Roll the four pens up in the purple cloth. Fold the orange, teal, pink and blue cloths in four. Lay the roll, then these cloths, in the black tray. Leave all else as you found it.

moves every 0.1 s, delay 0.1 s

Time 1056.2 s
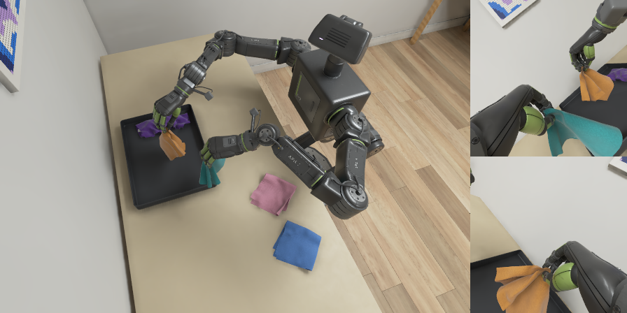C559 R434709405471591470438458434000t516542623i521557625m504554625r488551622l473553609e486694507 L478704374456590496589544509000t515458623i521442625m504443625r487449622l472446609e579689330

R496505488
R496505489500500500500
R496506489
R496506489500500500500
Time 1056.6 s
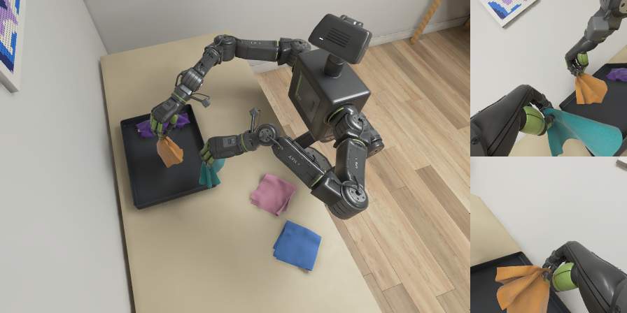C559 R432712399472591470438459434000t516542623i521557625m504554625r488551622l473553609e486696501 L478704374456590496589544509000t515458623i521442625m504443625r487449622l472446609e579689330

R497507490
R498506492
R499504496
R500501499500500500500
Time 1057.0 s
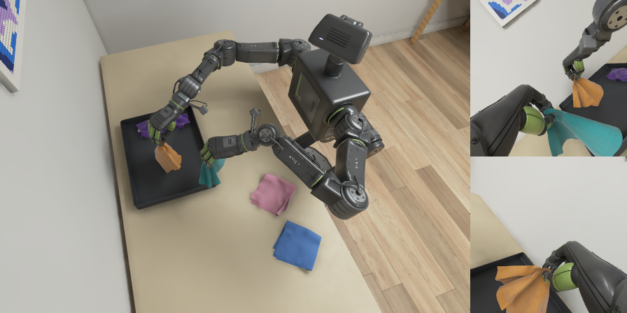C559 R431715395472591470438459433000t516542623i521557625m504554625r488551622l473553609e487697497 L478704374456590496589544509000t515458623i521442625m504443625r487449622l472446609e579689330

hold
hold
hold
hold
